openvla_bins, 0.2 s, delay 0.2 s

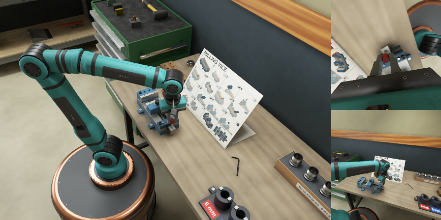R 31 47 1276, 0 72 69, -97 17 -18, 20. Camera 1842, 1 -72 -70

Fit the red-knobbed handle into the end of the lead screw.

128 135 134 128 128 128 0
